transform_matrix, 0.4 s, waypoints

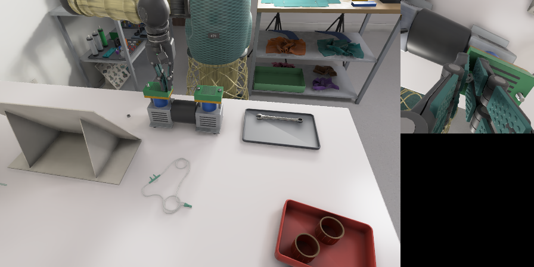R 748 -114 176, 0 0 -100, 6 -100 0, 9. Base. Camera 1403 111 603, -69 -13 -71, -13 99 -5
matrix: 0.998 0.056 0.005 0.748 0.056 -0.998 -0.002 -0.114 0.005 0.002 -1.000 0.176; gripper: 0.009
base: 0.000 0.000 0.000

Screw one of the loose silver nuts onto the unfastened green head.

matrix: 0.988 -0.154 0.002 0.748 -0.154 -0.988 -0.002 -0.114 0.002 0.002 -1.000 0.177; gripper: 0.000
